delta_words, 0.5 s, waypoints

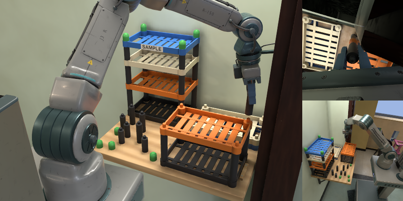R 295 477 887, 17 99 -2, -13 0 -99, 22. Base. Camera 1473, -1 47 88, 100 3 0

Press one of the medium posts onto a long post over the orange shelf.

R right 2 down 24 near 2 tipaway 1 close 21 B500500500
